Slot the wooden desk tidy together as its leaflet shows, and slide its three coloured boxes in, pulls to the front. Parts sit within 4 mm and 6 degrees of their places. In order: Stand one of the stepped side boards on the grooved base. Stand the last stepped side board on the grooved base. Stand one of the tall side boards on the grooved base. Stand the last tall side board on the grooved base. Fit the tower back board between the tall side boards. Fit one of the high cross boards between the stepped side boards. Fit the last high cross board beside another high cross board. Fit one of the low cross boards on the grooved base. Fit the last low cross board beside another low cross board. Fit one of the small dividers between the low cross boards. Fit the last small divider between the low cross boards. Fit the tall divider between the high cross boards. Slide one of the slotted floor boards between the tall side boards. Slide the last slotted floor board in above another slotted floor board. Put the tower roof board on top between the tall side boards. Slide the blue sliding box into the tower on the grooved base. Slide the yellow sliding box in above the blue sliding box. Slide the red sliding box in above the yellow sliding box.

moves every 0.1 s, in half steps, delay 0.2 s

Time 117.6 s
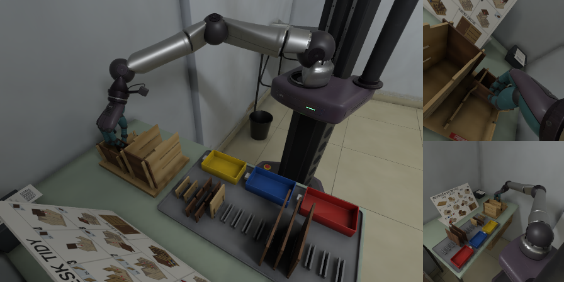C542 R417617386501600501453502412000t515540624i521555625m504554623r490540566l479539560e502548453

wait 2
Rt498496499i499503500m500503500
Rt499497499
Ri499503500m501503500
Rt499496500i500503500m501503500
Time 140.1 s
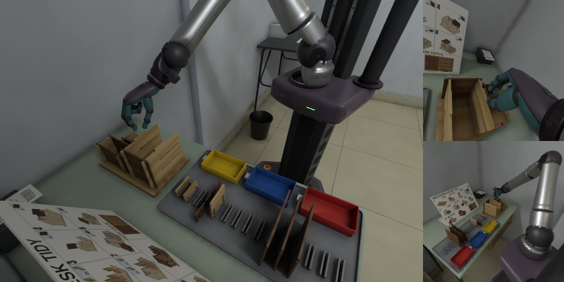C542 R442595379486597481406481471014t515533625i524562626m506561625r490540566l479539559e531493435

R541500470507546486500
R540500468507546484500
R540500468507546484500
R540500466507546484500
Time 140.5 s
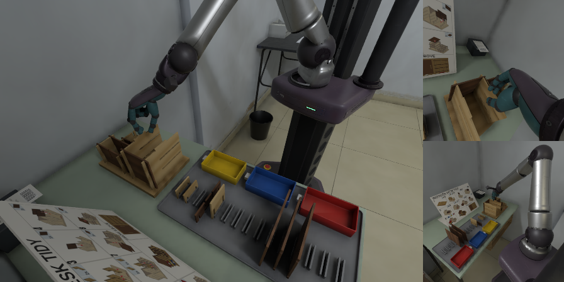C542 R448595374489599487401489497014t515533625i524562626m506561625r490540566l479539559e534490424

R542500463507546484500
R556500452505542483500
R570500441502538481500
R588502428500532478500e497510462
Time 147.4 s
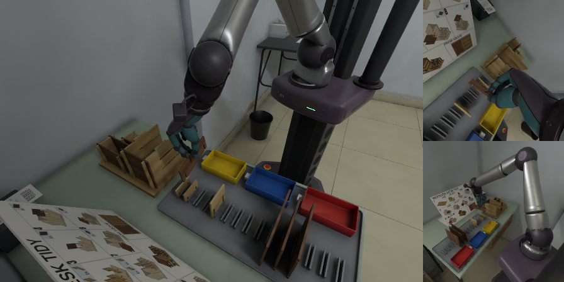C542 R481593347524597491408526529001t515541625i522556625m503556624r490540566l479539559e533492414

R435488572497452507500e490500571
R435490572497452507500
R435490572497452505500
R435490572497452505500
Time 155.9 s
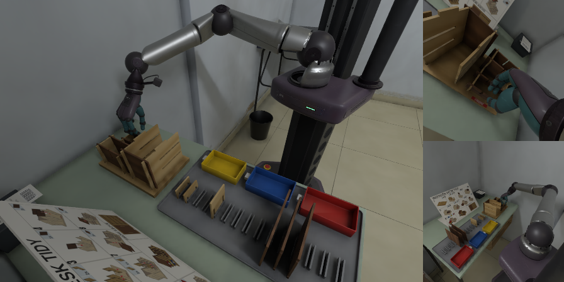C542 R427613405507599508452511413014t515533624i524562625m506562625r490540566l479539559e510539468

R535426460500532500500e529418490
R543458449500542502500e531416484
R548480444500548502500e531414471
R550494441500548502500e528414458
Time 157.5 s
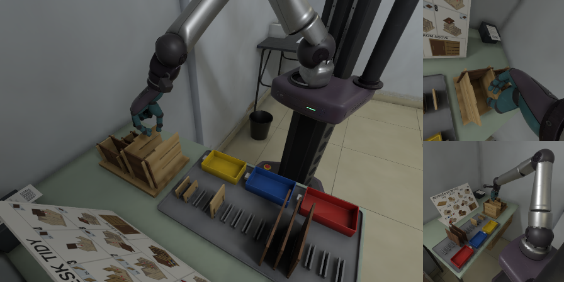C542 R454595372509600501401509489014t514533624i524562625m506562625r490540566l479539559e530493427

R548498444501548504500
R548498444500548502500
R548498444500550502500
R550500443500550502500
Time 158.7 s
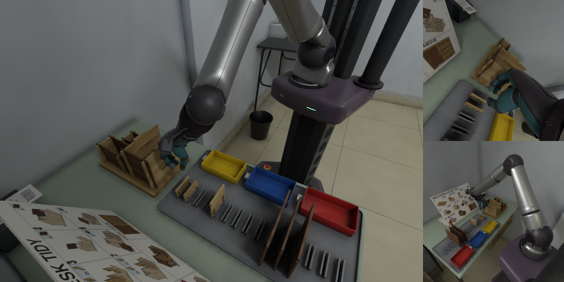C542 R472613348505600497415506553014t515533624i524562625m506562625r490540566l479539559e527504395

hold
R500508502
hold
hold
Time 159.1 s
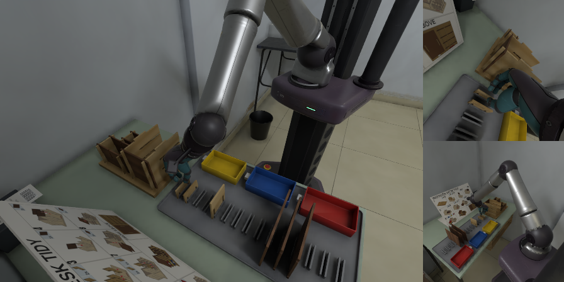C542 R472623348505600497415506553014t515533624i524562625m506562625r490540566l479539559e525508393

hold
hold
R501500504
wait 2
R498510502
R498522502500502500500
R498528500
R500528500
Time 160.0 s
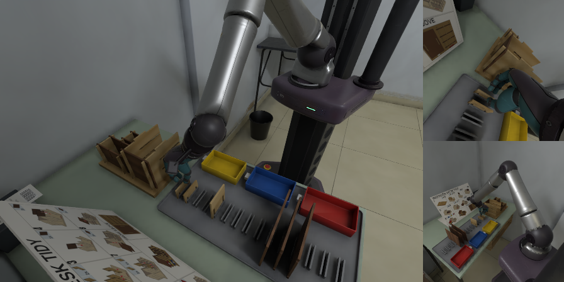C542 R472624349505600497415506553014t515533624i524562625m506562625r490540566l479539559e525508392

R500524502
R500520502
R500514502
hold
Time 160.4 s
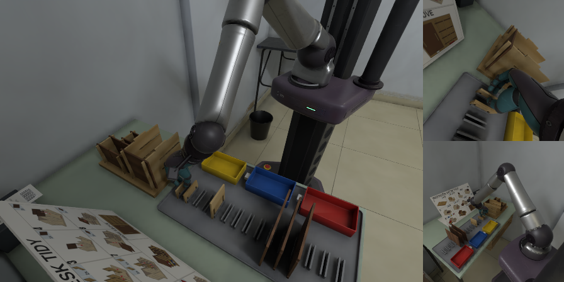C542 R472629349505600497416506554014t515533624i524562625m506562625r490540566l479539559e524511391

hold
hold
Rt500503501i498497500m499497500
Rt501504501m499496499
Rt501506500m499495499
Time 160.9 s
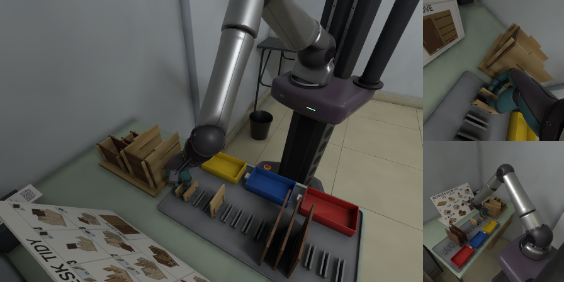C542 R472630349505600497416506554014t515533624i524561625m506562625r490540566l479539559e524512390

Rt502509498i499496499m499495498
Ri499496499m499495498
Rt501507498i499496499m499495498
Rt501509498i499496499
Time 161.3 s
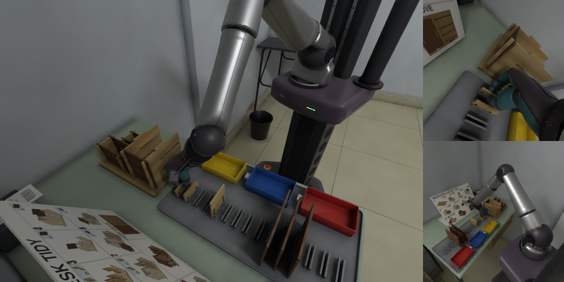C542 R472630349505600497416506554003t516539624i522557625m505557624r490540566l479539559e524512390

Rm500495498
Rt501510497m500495498
Rt501513495i501496499
Rm500494497
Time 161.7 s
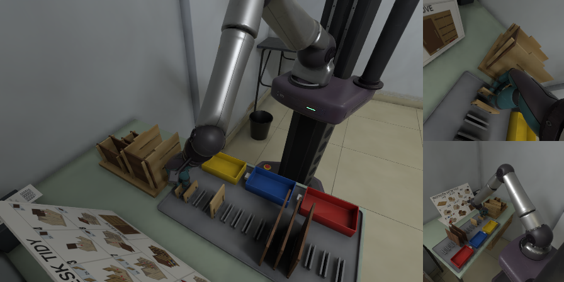C542 R472630349505600497416506554001t515540624i521556625m504556624r490540566l479539559e524512390

hold
hold
R502478502
R502454502e506478519
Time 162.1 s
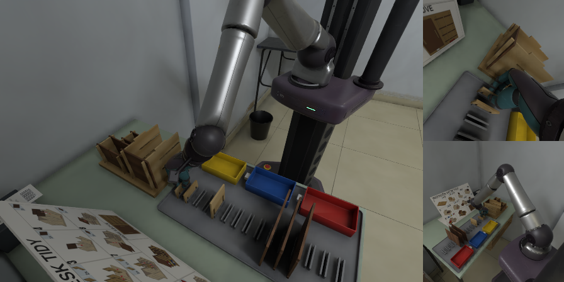C542 R472630349505600497416506554001t515541624i522556625m503556624r490540566l479539559e524512390

R500418502
R501394504
R500374502t499503499i498494498
R502368502t499505498
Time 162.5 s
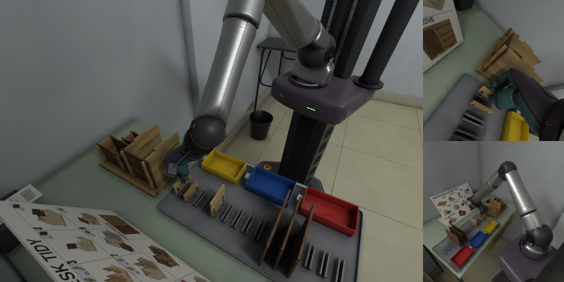C542 R471619349505600497416506554000t516541624i522557625m503555624r490540566l479539559e526506394

R502366502t500508497e537446544
R501370504t501512496i499494498
R501386504t501513495i500494498m501496498
R500410502t501514495
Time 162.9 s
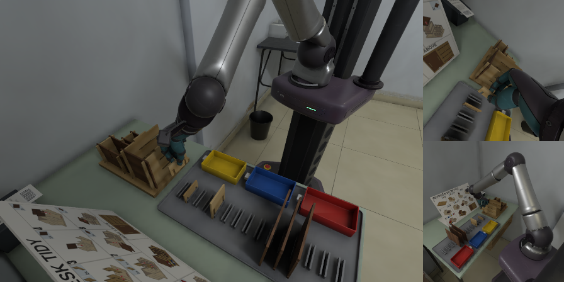C542 R472598349505600497416506554001t515539624i520556625m503554623r490540566l479539559e533496401

R500444502
R500472502
hold
hold
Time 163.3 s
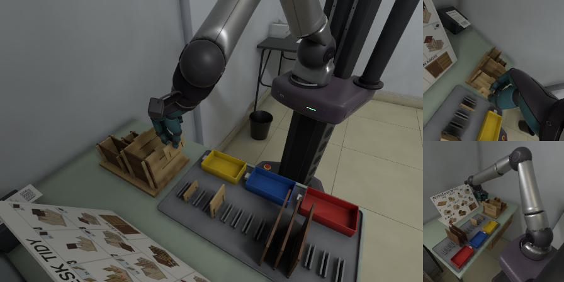C542 R472587349505600497416506554000t515540624i521556625m504554623r490540566l479539559e536493404

hold
R483500520500498500500
R465504540
R438506567500496502500
R421510587499494504500e479502541
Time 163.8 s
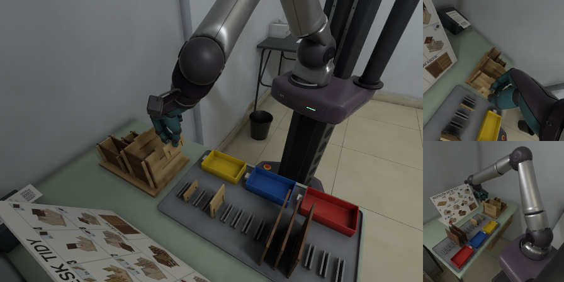C542 R470586350505600497416506553000t515540624i521556625m504554623r490540566l479539559e536492405

R411510597499494504500e475504548
R406512602497494505500e473508548
R404512604499494506500e472510546
R404512604499492506500e472514546
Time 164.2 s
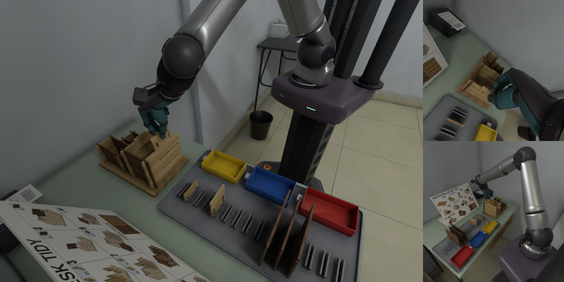C542 R458588363504600497414505551000t515540624i521556625m504554623r490540566l479539559e533493412

R406510604499492506500e470518545
R406510604499494506500e466522545
R406512602499494506500
R406514602497494507500
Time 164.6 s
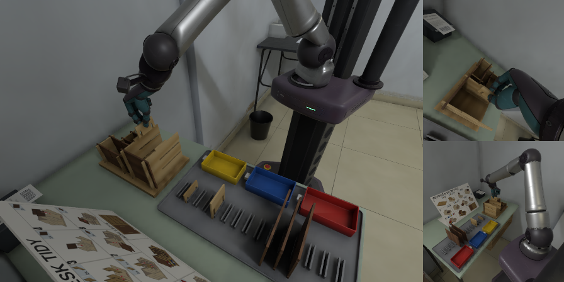C542 R442590380501600496412503547000t515540624i521556625m504554623r490540566l479539559e528495420

R411528597499494506500
R420548589499494504500
R443580564499496504500e451554520
R467606539e452558503
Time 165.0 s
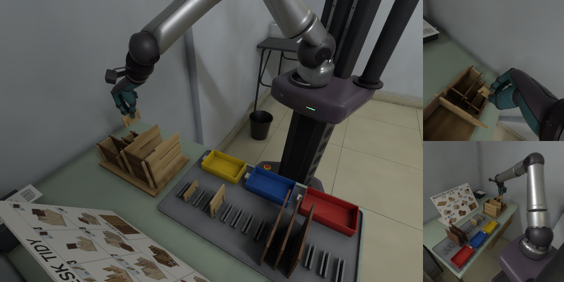C542 R426594396499600496410501544000t515540624i521556625m504554623r490540566l479539559e521501426

R487606515e459552490
R499588504e468542484
R502554500
hold
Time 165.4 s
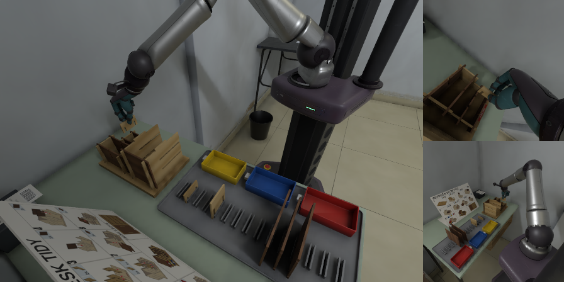C542 R420608403498600495410500543000t515540624i521556625m504554623r490540566l479539559e515508427

hold
hold
hold
hold
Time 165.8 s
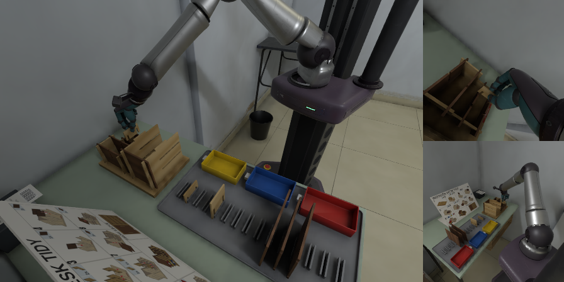C542 R420615403497600495410500543000t515540624i521556625m504554623r490540566l479539559e513511425

hold
hold
R504498499
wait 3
R502502502
R502508502500498500500
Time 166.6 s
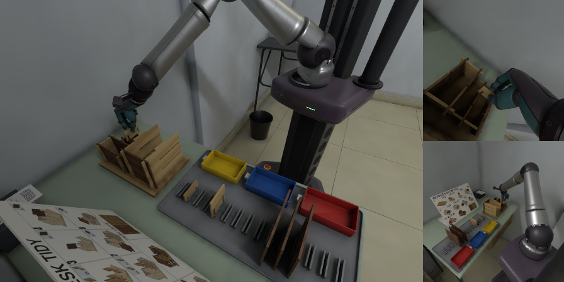C542 R420615402497600495410500543000t515540624i521556625m504554623r490540566l479539559e513511425

R502520502
R502528502
R502530500500500502500
R502526500
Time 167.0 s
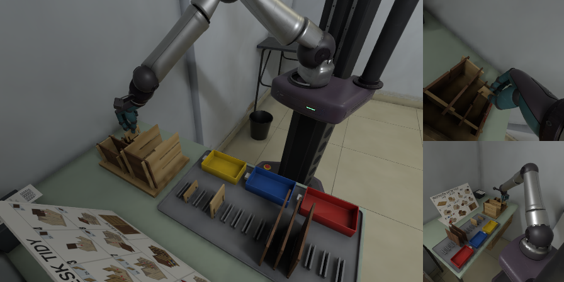C542 R420618403498600495409500542000t515540624i521556625m504554623r490540566l479539559e512512425

R502518500
hold
hold
hold
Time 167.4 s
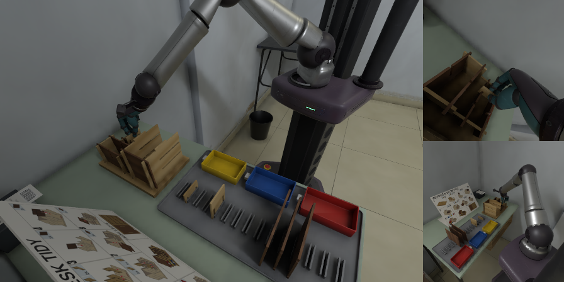C542 R420621403497600495409499542000t515540624i521556625m504554623r490540566l479539559e511514423

hold
R503498504493500504500
R505500507487500507500
R505502507
R505504505
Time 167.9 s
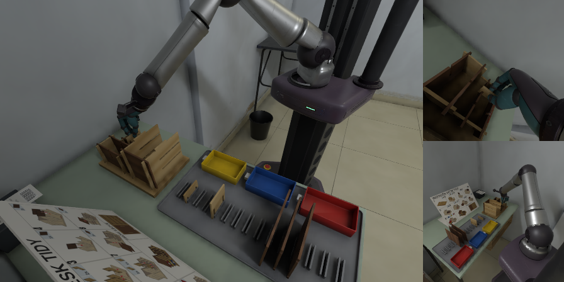C542 R420621403495600493409499542000t515540624i521556625m504554623r490540566l479539559e512513424

R502504502
hold
R502502498
R502504498504500499500
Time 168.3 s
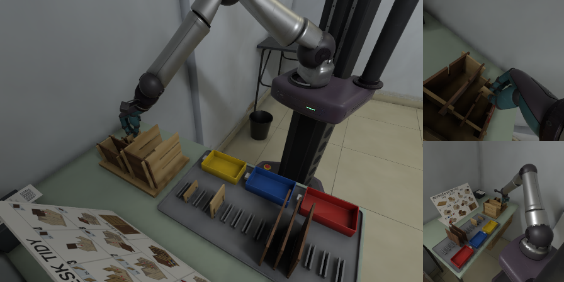C542 R421622403494599490409499542000t516540624i521556625m504554623r490540566l479539559e512513424

R499504496507500496500
R499504494511500494500
R499504496
hold
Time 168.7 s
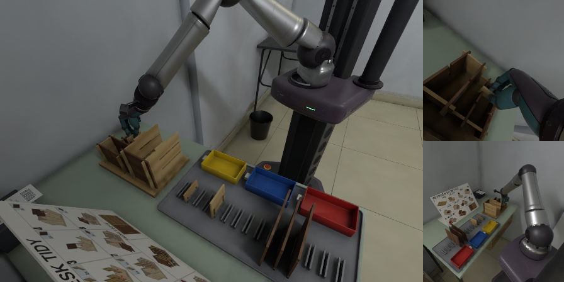C542 R420623403496600493409499542000t516540624i521556625m504555623r490540566l479539559e511514423

hold
R502498500
hold
hold
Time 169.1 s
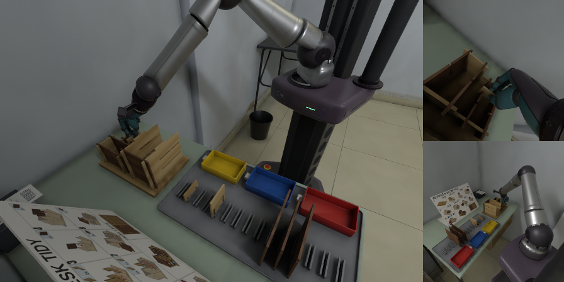C542 R420623403497600495409499542000t516540624i521556625m504555623r490540566l479539559e511515423

R502510502
R502520502
R502524502
R502518502
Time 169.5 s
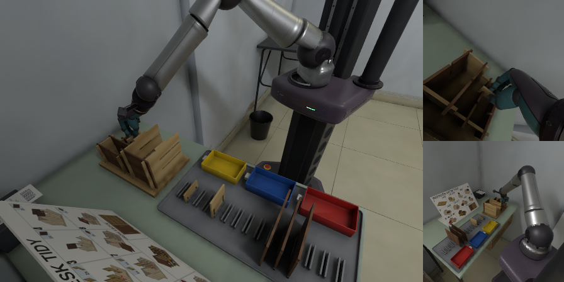C542 R420625403497600495409499542000t516540624i521556625m504555623r490540566l479539559e510516422

hold
hold
hold
hold
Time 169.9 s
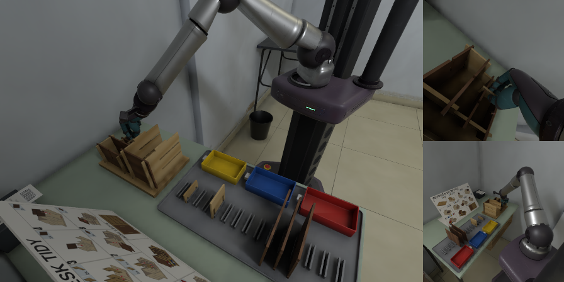C542 R420627403497600495409499542000t516540624i521556625m504554623r490540566l479539559e510517421

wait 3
R502502502
hold
hold
Rt498494500i500503500m500503500
Rt499495500
Rt499495500m500503500
Rt499495500i500502500m500503499
Rt499498500i500501500m500503500
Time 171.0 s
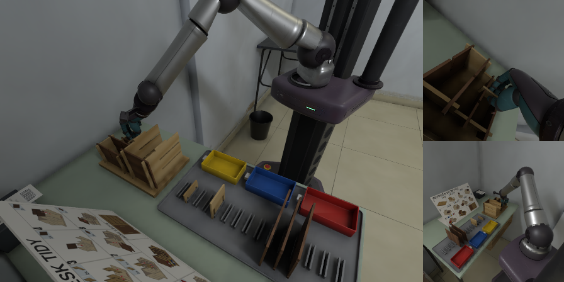C542 R420627403497600495409499542006t515536624i521559625m504556623r490540566l479539559e510517421

Rt499500500i500499500m500504501
Ri500499500m500506502
Rm500506502
Rm500505502
hold
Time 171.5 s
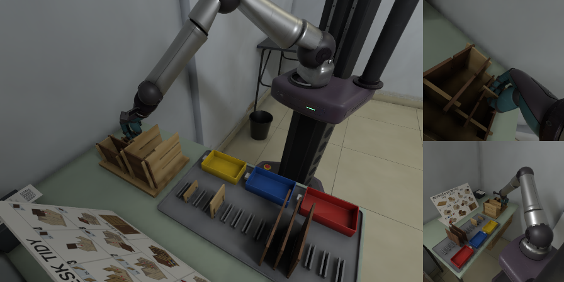C542 R421628403497600495409499542009t513534624i521559625m504557622r490540566l479539559e510517421

Ri500499500m499504502
Rm499503502
Ri500498500
hold
R500486502i500499500m500502501
R500464502500500500500i500501500m500501500e509484516
R500430502t500499500e519466525
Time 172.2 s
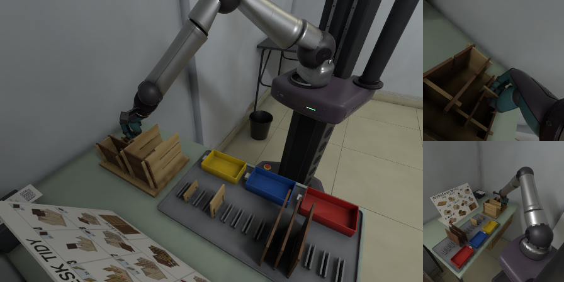C542 R421627403497600495409499542009t513534624i521559626m504558623r490540566l479539559e510517421

R502398500i500502500e530452529
R504378497t501499500i501502500m501500501e538444529
R507368495i502502500m502502502e542442526
R522380479t501499501i502501500e543444514
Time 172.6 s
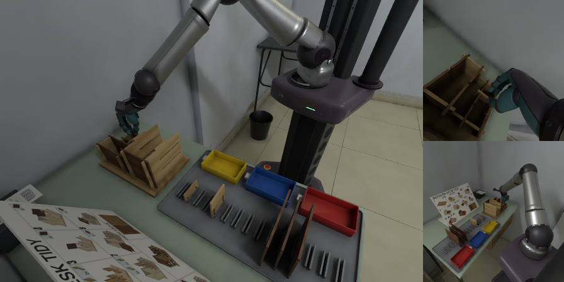C542 R420616403496600495409499542011t513533624i521560626m504558623r490540566l479539559e512512424

R544404457502502498500m502502501e546446495
R570438431502504498500t501499500i501500500e544452473
R585466416501506496500
R594486408501506496500
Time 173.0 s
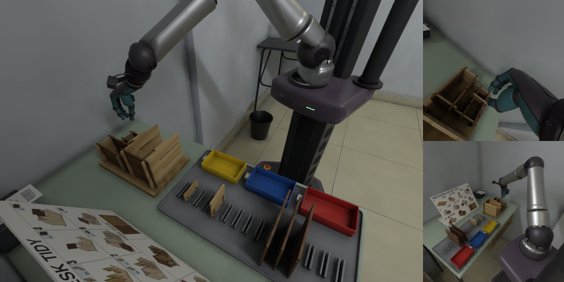C542 R426597397497600496410499543014t515532625i523561626m506561625r490540566l479539559e522501426

R596496408501506496500
R598500405501506496500
R596500406502506498500e528486454
R596500406501506496500
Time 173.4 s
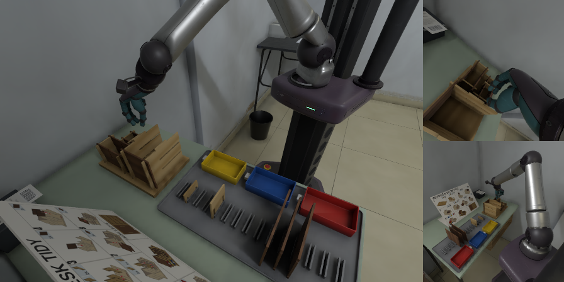C542 R441595382499600496411501546014t515532624i524561626m507561625r490540566l479539559e528495417

R596500406501506496500
R598500405503506495500
R598500405503506495500
R596502408501506496500e515504452
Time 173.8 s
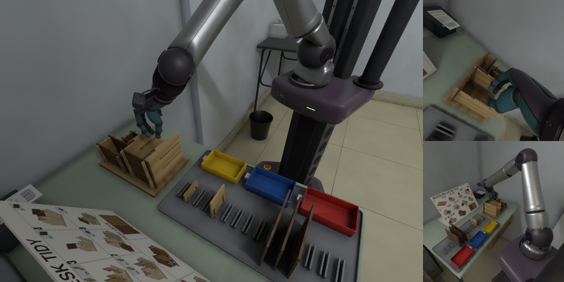C542 R455596368500600497413502549014t515532624i524561626m507561625r490540566l479539559e531494412

R596508408501506496500e511508451
R584530418e502518449
R569562435502504498500e489532443
R547596458
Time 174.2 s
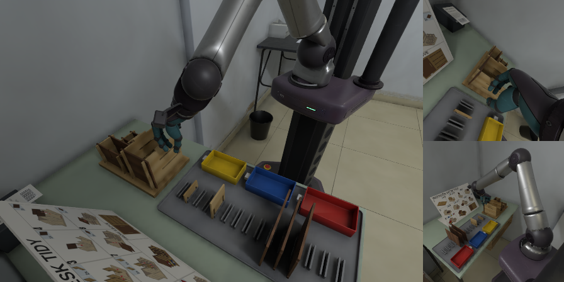C542 R472597350502600498415503552014t515532624i524561626m507561625r490540566l479539559e535494401

R526616478
R513616491
R508600498
R504570501
